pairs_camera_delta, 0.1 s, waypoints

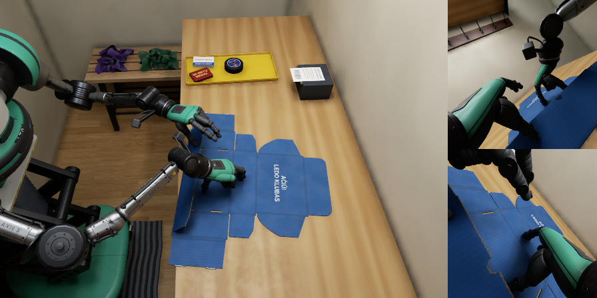R -6 104 1076, 3 63 78, 92 -33 22, 96, tips 14 -12 122, 24 106 124, 7 107 125, -10 40 66, -22 39 60. L -60 -27 1084, 62 72 33, -62 18 77, 96, tips 16 9 124, 24 -105 124, 6 -106 125, -10 -40 66, -22 -39 60. Base. Camera 1775, 0 -63 -78

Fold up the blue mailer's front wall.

R: position x=-1 y=+8 z=+10 rotation rx=+0.4 ry=+0.2 rz=-0.1 grip=-7 thumb thumb_x=+7 thumb_y=+3 thumb_z=+1 index index_x=+0 index_y=+0 index_z=+0 middle middle_x=-1 middle_y=-6 middle_z=+2 ring ring_x=+0 ring_y=-1 ring_z=+1 little little_x=+0 little_y=+0 little_z=+0 | L: position x=-11 y=-9 z=-7 rotation rx=-0.2 ry=+0.2 rz=-0.3 thumb thumb_x=-1 thumb_y=-3 thumb_z=+1 index index_x=-1 index_y=+0 index_z=+0 ring ring_x=+0 ring_y=+0 ring_z=+0 little little_x=+0 little_y=+0 little_z=+0 | base forward=+0 left=+0 turn_left=+0.0
